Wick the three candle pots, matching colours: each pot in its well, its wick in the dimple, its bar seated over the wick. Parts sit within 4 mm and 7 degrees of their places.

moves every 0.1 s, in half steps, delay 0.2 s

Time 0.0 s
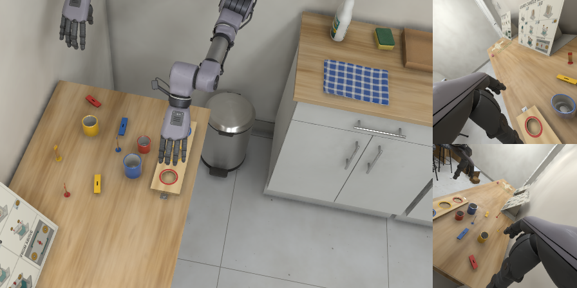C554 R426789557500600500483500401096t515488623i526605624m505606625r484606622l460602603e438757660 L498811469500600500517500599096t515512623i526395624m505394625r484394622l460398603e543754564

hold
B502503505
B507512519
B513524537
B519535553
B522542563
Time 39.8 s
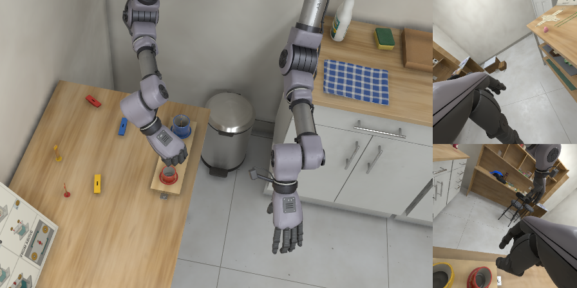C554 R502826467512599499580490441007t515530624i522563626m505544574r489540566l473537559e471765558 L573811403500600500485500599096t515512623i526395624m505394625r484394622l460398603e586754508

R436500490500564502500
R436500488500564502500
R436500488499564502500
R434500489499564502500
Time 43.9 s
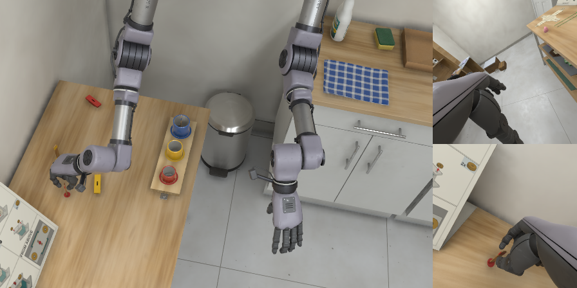C554 R420846451491600498407492536006t515531624i522562626m505544574r489540566l473537559e469763513 L573811403500600500485500599096t515512623i526395624m505394625r484394622l460398603e586754508

hold
Rt500505500i500494500
Rt500504500i500494500
Rt500504500i500494499
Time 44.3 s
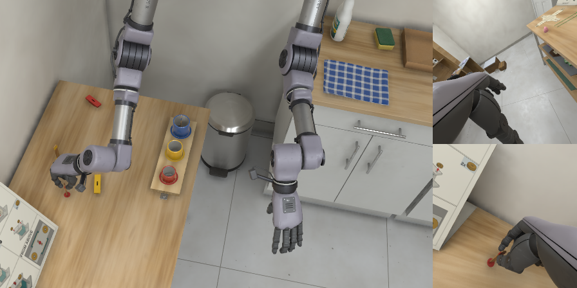C554 R420846451491600498407492536000t515536624i521556626m505544574r489540566l473537559e469763513 L573811403500600500485500599096t515512623i526395624m505394625r484394622l460398603e586754508

R500496500t500504500
R500480500500494500500t500502500
R502464500500484500500t501505498i500494498m500500499r500500499
R511450504500462500500t501509496i499490496m500500497r500500497l500500498
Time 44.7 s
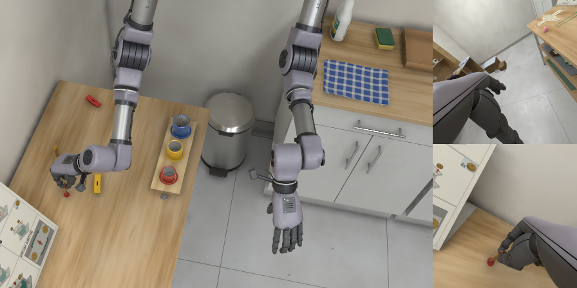C554 R420845451491600498407492536000t515539625i521552626m505544574r489540566l473537559e469763513 L573811403500600500485500599096t515512623i526395624m505394625r484394622l460398603e586754508

R524444507500444500500t501508497
R542448513500436500500t501508497i499491497m500500497r500500497l500500497
R553458515500434500500m500500497r500500497
R561472515500434498500m500500497l500500498
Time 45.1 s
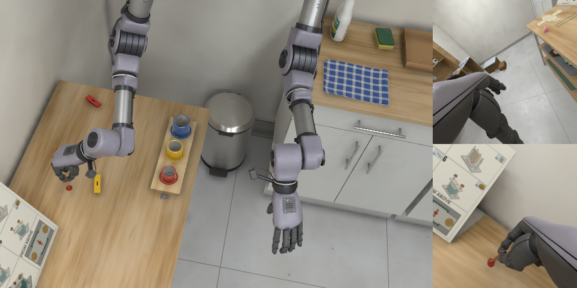C554 R423835452492600495401492506000t514539624i521550625m505544571r489540563l473537558e465765527 L573811403500600500485500599096t515512623i526395624m505394625r484394622l460398603e586754507

R565478516500432498500m500500497r500500497l500500498
R570486517500434500500
R569492515498436500500t503509497m500500497r500501497l500500498
R569496515498434499500
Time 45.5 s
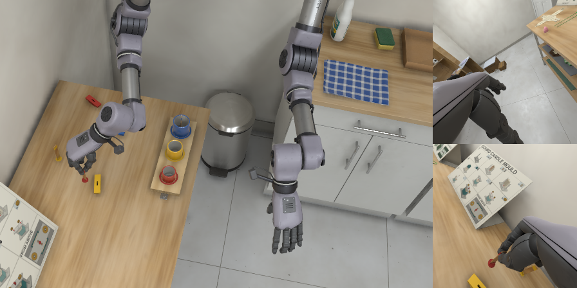C554 R436829455495600493409492460000t514539624i521549625m505544568r489540560l473537555e463764547 L573811403500600500485500599096t515512623i526395624m505394625r484394622l460398603e586754507

R568498517500434498500m500500497r500501498l500501498
R570500517500432498500
R572502516500432498500m500501498r500501498l500501498
R569502515500434498500
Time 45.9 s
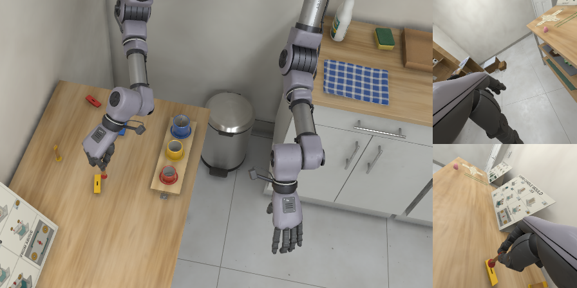C554 R451828458498600491437492422000t514539624i521549625m505544565r488541557l473538553e465762560 L573811403500600500485500599096t515512623i526395624m505394625r484394622l460398603e586754507

R569502515500434498500
R569502515500434498500m500501499r500501500l500501499
R569500515500434498500
R569502515500434498500
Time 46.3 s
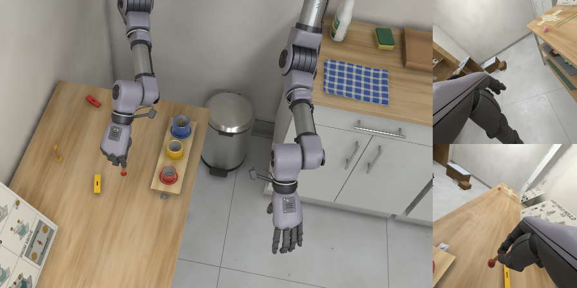C554 R466828462503600491480492402000t514539624i521549625m505545563r488542556l473539551e467760567 L573811403500600500485500599096t515512623i526395624m505394625r484394622l460398603e586754507

R569502515500434498500
R571502514501434498500
R569504513501434498500t504509497l500501500
R569506513501434498500
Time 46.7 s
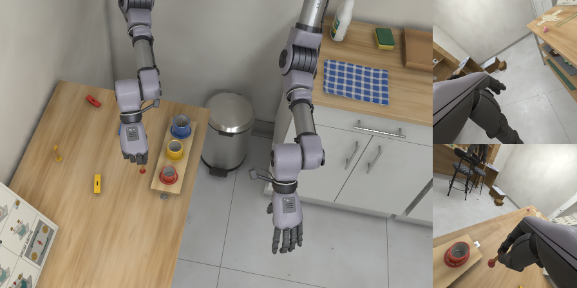C554 R480828465506600493527492404000t514539624i521549625m505545563r488543556l472539551e467760569 L573811403500600500485500599096t515512623i526395624m505394625r484394622l460398603e586754508

R567508513501436498500
R558512511501450498500
R543514509501468498500
R522510505
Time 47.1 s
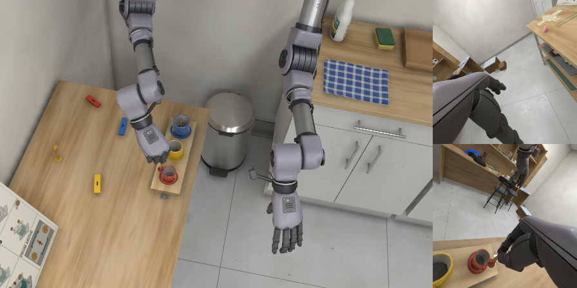C554 R494829468509600497566492426000t515539624i521549625m505545563r488543556l472540551e468762565 L573811403500600500485500599096t515512623i526395624m505394625r484394622l460398603e586754508

R506504501
R500502500
hold
hold
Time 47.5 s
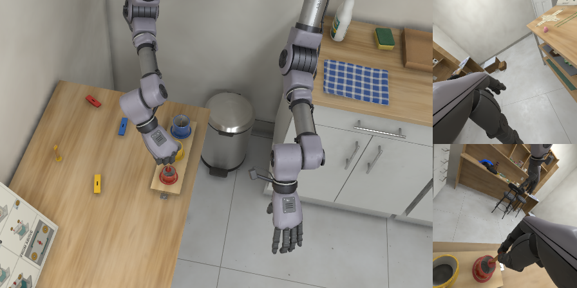C554 R498831469509600498573492432000t515539624i521549625m505545563r488543556l472540551e471763562 L573811403500600500485500599096t515512623i526395624m505394625r484394622l460398603e586754508

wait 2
R500512500501486498500
R502524501501476498500
R500536500501482498500
R502542501
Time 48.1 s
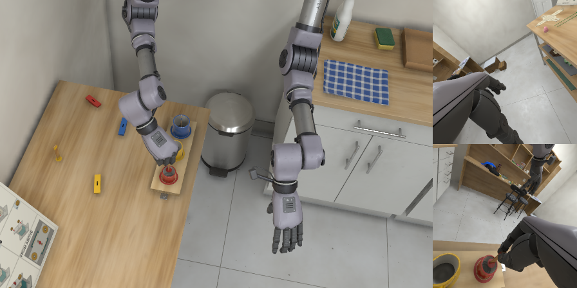C554 R499833469511599500577492437000t515539624i521549625m505545563r488543556l472540551e470764561 L573811403500600500485500599096t515512623i526395624m505394625r484394622l460398603e586754508

R500542502
R502538500
R500530498
R500520500
